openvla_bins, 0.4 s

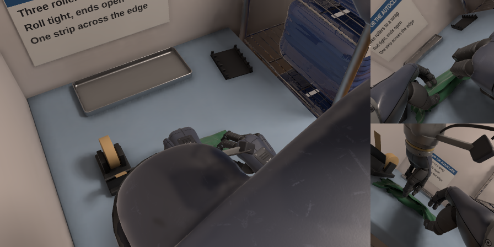R 106 75 895, -41 6 91, -50 -85 -16, 32, tips 15 23 125, 24 70 125, 6 70 125, -10 40 66, -22 39 60. L 7 79 904, -4 46 89, 35 84 -42, 22, tips 15 -28 124, 24 -66 125, 6 -65 125, -10 -40 66, -21 -39 60. Base. Camera 1643, -3 -62 -78

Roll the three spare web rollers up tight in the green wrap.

128 128 128 128 128 128 86 128 128 128 128 128 128 128 128 128 128 128 128 128 128 128 128 128 128 126 129 128 28 128 125 128 128 133 128 128 132 128 128 128 128 128 128 128 128 128 128
